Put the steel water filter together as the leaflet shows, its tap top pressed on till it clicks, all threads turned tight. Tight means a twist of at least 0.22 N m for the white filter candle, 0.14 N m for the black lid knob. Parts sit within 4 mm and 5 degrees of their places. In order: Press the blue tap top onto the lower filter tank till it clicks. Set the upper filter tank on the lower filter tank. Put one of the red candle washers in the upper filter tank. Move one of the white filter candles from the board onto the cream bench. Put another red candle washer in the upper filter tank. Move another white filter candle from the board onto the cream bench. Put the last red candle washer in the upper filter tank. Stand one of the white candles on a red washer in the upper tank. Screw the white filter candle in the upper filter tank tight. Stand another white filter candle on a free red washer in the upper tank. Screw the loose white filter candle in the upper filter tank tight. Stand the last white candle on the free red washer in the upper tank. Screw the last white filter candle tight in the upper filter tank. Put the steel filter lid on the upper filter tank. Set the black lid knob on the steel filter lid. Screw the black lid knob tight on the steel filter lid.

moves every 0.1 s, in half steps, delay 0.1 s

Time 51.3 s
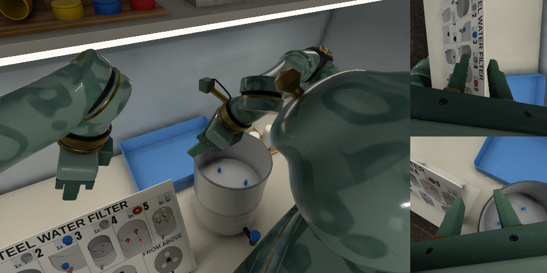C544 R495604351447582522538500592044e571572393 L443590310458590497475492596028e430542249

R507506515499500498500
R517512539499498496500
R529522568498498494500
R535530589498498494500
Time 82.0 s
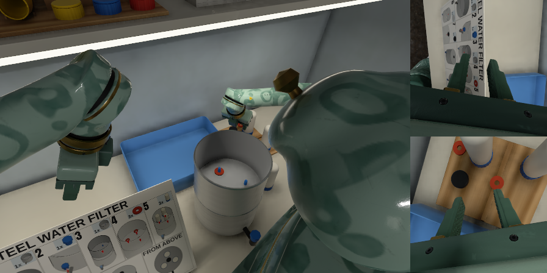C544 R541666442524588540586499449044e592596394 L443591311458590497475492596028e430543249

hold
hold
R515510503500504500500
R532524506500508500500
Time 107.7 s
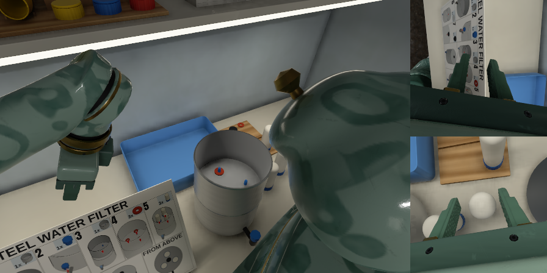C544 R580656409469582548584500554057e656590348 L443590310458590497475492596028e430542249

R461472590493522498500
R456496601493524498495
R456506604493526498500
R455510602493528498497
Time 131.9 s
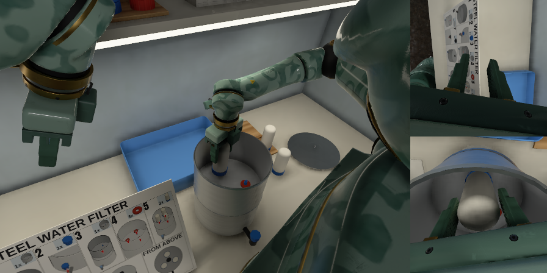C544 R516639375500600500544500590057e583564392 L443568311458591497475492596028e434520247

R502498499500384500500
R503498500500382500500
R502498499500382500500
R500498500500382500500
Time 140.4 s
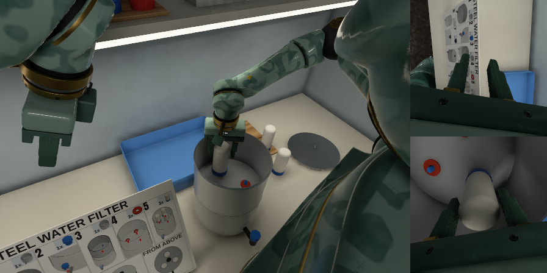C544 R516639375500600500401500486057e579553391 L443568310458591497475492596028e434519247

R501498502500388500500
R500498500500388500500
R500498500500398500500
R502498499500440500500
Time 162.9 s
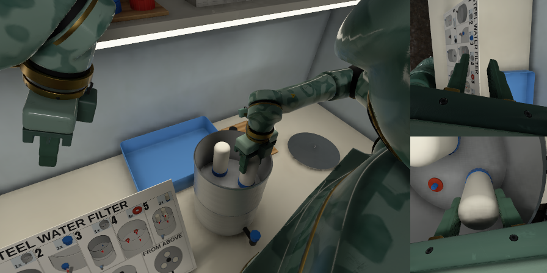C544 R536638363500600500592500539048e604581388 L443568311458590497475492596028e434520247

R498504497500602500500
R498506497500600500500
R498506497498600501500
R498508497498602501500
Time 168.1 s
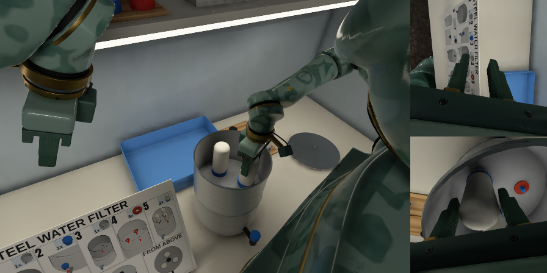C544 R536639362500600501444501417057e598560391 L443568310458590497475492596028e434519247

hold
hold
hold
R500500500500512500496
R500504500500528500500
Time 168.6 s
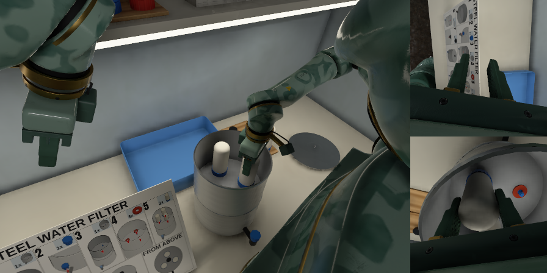C544 R536639363501600500444500417048e598560391 L443568311458590497475492596028e434519247

R500506500500556500500
R500510500500592500500
R500510500500612500500
R500510500500618500500
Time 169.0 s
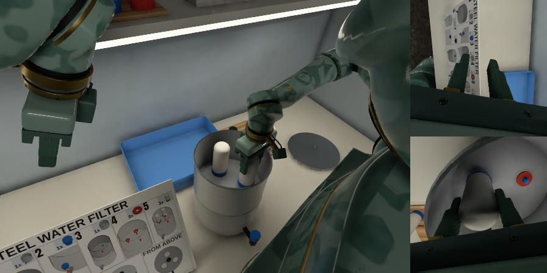C544 R536639362500600500411500455048e599564391 L443568310458590497475492596028e434519247

R501510502500620500500
R501510502502620499500
R503510500502620499500
R503510500500620500500
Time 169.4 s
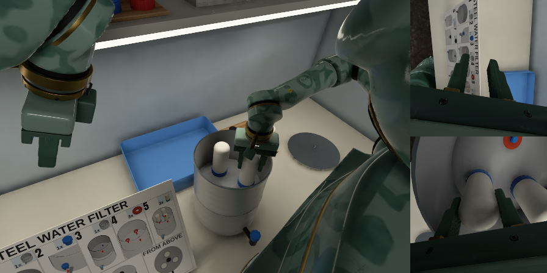C544 R536639362500600500408500540048e601569390 L443568310458591497475492596028e434520247

R503510500499618498500
R503510500499618498500
R503510498499620498500
R503510498499620498500
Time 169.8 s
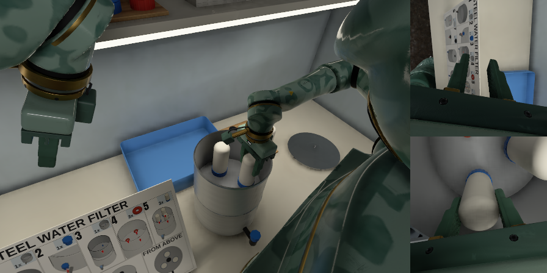C544 R536639363500600500472500596048e602574389 L443568310458591497475492596028e434519247

R503510498499620498500
R503510498499618498500e505522496
R502510496497620500500
R502510496497618500500
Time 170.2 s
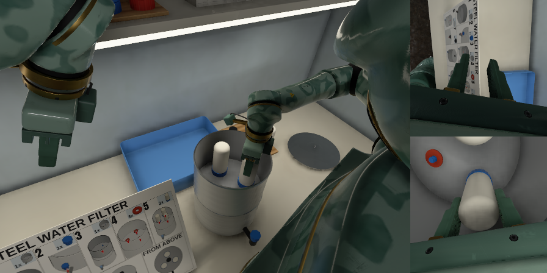C544 R536639363500600500556500583048e603578389 L443568310458591497475492596028e434520247

R502510496497620500500
R501510494497618500500
R501510494498618501500
R501510494498618501500
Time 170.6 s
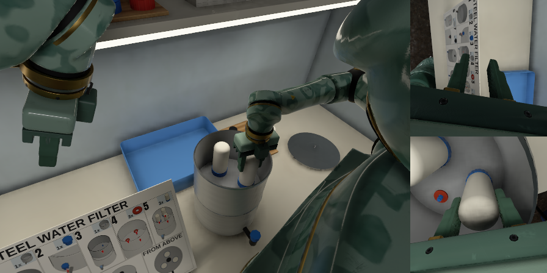C544 R536639363500600501600500509048e604584387 L443568311458590497475492596028e434520247

R498510494498620501500
R498510494498618501500
R498510494498618501500
R496510495498618501500
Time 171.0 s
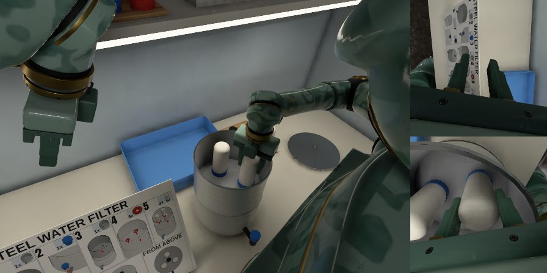C544 R536639363500600501571500429048e604590385 L443568311458590497475492596028e434520247

R496510495498620501500
R496510495498618501500
R496510498498588501500
R496510498498540501500
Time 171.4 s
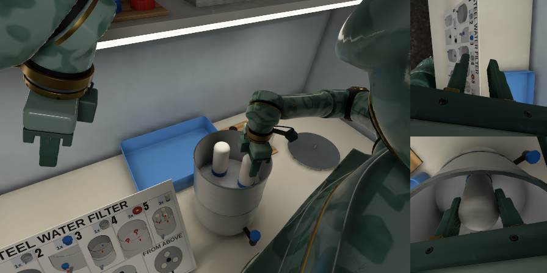C544 R537639363501600501493501400048e604596382 L443568310458590497475492596028e434520247

hold
hold
R498500501500500500500
hold
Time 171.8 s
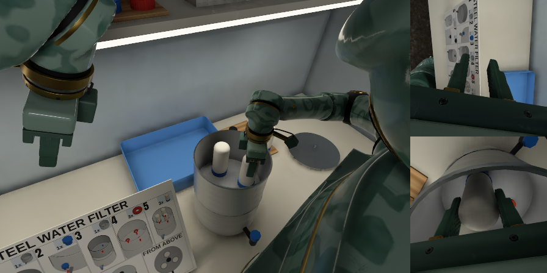C544 R537639363501600500483501401048e604596382 L443568310458590497475492596028e434520247

hold
hold
R500500500
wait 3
R500500500500500500510
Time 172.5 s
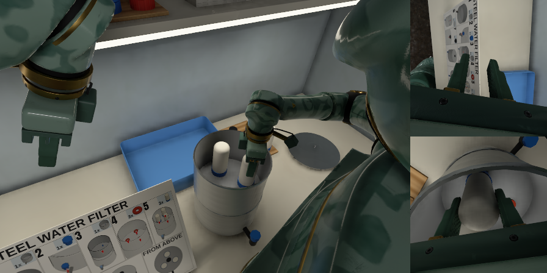C544 R537639363501600500483501401048e604596382 L443568310458590497475492596028e434520247

R500500500500500500509
R502500499500498500500
R500502497501468502500
R498506497500424503500
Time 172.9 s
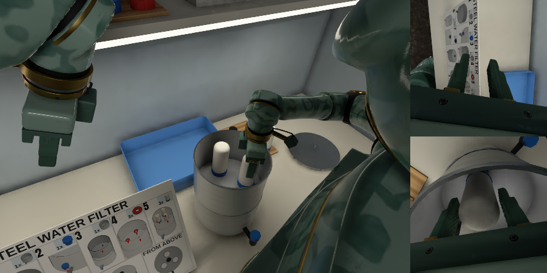C544 R537639363501600500487501401057e605596382 L443568311458591497475492596028e434520247

R498506497500396500500
R499502498500390500500
R500498500500390500500
R500498500500388500500
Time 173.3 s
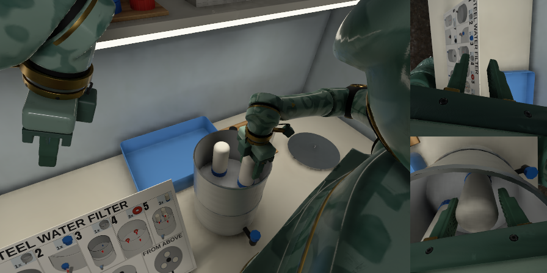C544 R536640363500600500558500418057e604590385 L443568311458590497475492596028e434520247

R502498499500388500500
R502498499500388500500
R500498500500390500500
R500498500500392500500
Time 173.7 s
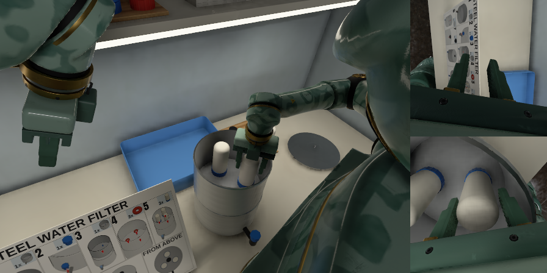C544 R536640363500600500599500488057e604585387 L443568311458590497475492596028e434520247

R502498499501390502500
R502498499500390503500
R502498499500388500500
R500498500500388500500
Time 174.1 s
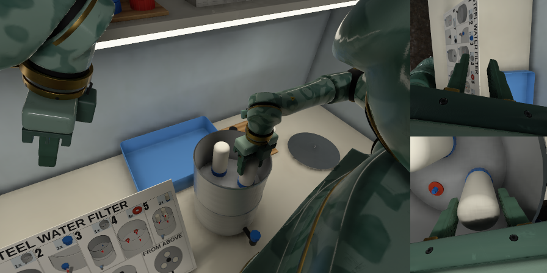C544 R536640363500600500576500565057e603580388 L443568311458590497475492596028e434520247

R500498500500388500500
R500498500500390500500
R502498499500392500500
R502498499500390500500
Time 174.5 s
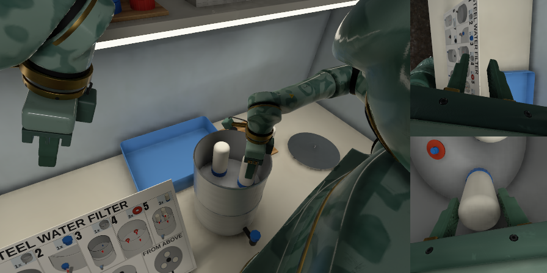C544 R536640363500600500504500600057e602575389 L443568311458590497475492596028e434520247

R500498500500388500500
R500498500500390500500
R500498500500388500500
R502498499498390501500
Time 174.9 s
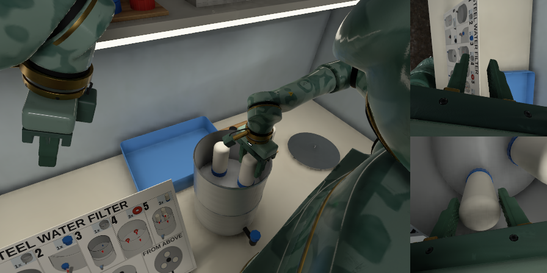C544 R536639363500600500429500570057e601570390 L443568311458590497475492596028e434520247

R503498500500390500500
R503498500500390500500
R500498500500388500500
R500498500500390500500
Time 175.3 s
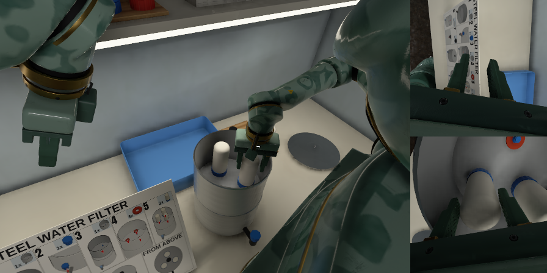C544 R536639363500600500400500495057e600566391 L443568311458590497475492596028e434520247

R500498500500390500500
R502498499500390500500
R502500499499422498500e488478501
R500500500500466500487
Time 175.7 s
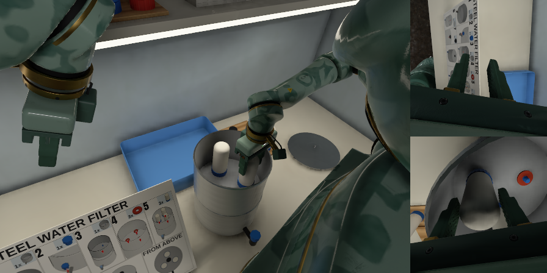C544 R536639363500600500434500425057e598561391 L443568311458590497475492596028e434520247

R500498500500494500500
hold
R502500499500512500500
R502504499500530500496
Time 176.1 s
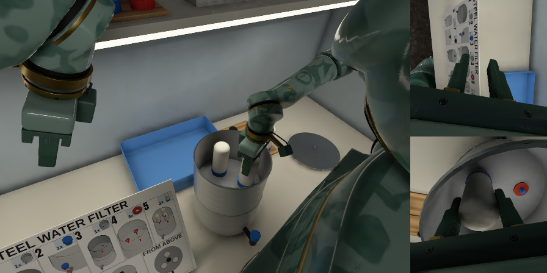C544 R536639363500600500439500421048e598561391 L443568311458591497475492596028e434520247

R502506499500562500500
R500510500500596500500
R500510500500614500500
R502510499500616500500
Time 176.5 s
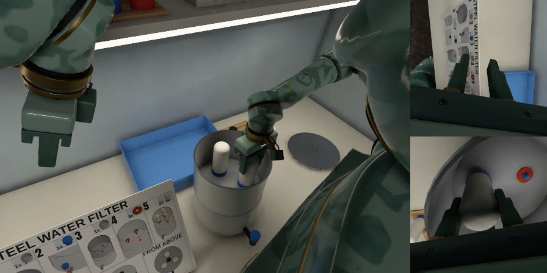C544 R536639363500600500407500463048e599565391 L443568310458590497475492596028e434520247

R503510500499620498500
R503510500499622498500
R503510500499618498500
R503510500499618498500
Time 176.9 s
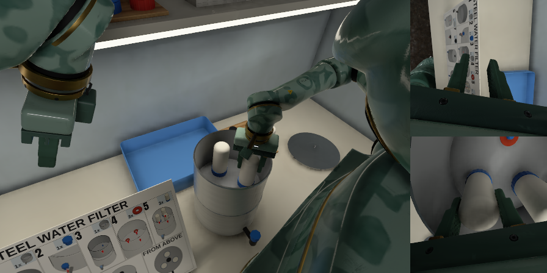C544 R536639363500600500412500548048e601570390 L443568310458591497475492596028e434520247

R504510499499618498500
R503510498499622498500
R503510498499620498500
R503510498499620498500
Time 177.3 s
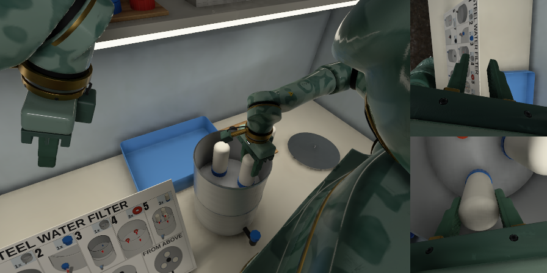C544 R536639363500600500481500598048e602575389 L443568310458591497475492596028e434520247

R505510496497620500500
R504510495497620500500
R504510495497618500500
R504510495497618500500
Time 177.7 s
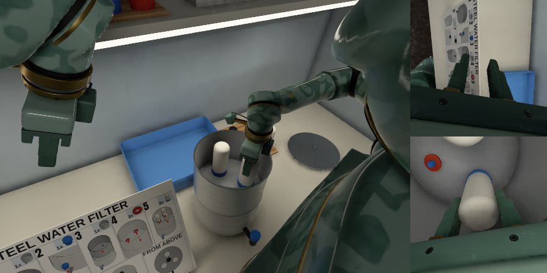C544 R536639363500600501563500578048e603580388 L443568311458591497475492596028e434520247

R502510493497620500500e504524492
R502510493497618500500
R501510494498618501500
R501510494498620501500
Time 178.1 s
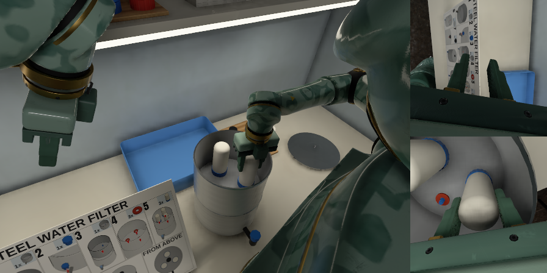C544 R536639363500600501600500501048e604585387 L443568311458590497475492596028e434520247

R499510496498620501500
R498510494498620501500
R498510494498618501500
R496510495498618501500
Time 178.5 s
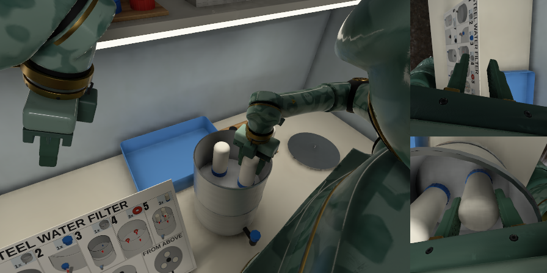C544 R536640363500600501564500423048e604591384 L443568311458590497475492596028e434520247

R496510495498618501500
R496510495498618501500
R496510498498584501500
R496510498498538501500
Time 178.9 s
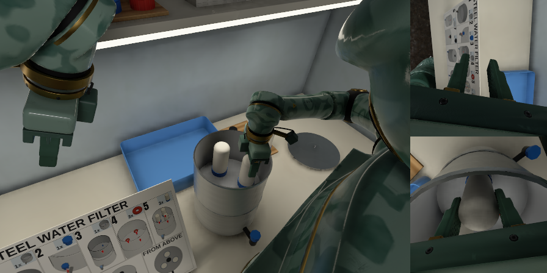C544 R537640363500600501486501401048e604597381 L443568310458590497475492596028e434520247

hold
hold
R498500501500500500500
hold
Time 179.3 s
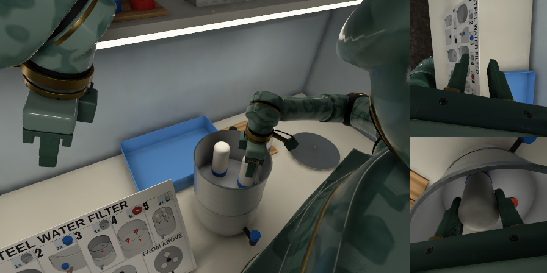C544 R537640363500600500477501403048e604597381 L443568310458590497475492596028e434520247

hold
hold
R500500500
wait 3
R500500500500500500510
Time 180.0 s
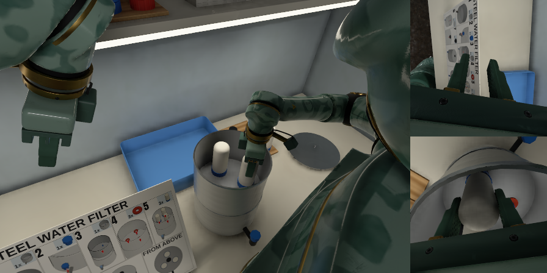C544 R537640363500600500477501403048e605597381 L443568310458590497475492596028e434520247

R500500500500500500509
R500500500500498500500
R500502497500464500500
R498506497500418500500
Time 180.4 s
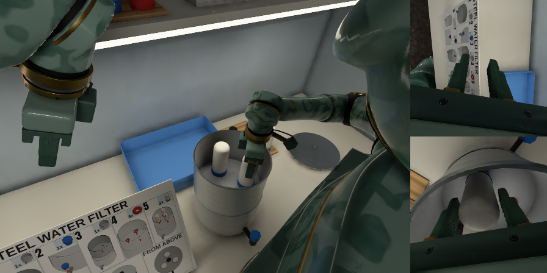C544 R536640363501600500488500401057e605597382 L443568311458590497475492596028e434520247

R498504497501396502500
R499500498500390500500
R502498499500390500500
R500498500500388500500
